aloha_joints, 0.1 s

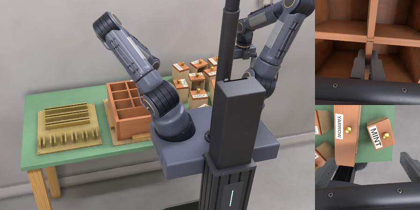R joints 6 3 5 126 -26 53 14, 320 -257 245, 0 0 -100, 1 -100 0, 110. L joints 18 41 28 124 -67 42 63, 364 167 95, 0 0 -100, -1 -100 0, 8. Torso joints 576. Base. Camera -1039 509 1147, 78 -21 -59, -26 -97 0
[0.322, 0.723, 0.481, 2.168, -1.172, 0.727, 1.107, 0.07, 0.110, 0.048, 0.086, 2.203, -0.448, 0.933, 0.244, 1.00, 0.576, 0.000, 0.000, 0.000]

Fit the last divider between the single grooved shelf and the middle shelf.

[0.322, 0.721, 0.481, 2.171, -1.172, 0.726, 1.107, 0.25, 0.110, 0.047, 0.086, 2.204, -0.448, 0.933, 0.245, 1.00, 0.576, 0.000, 0.000, 0.000]
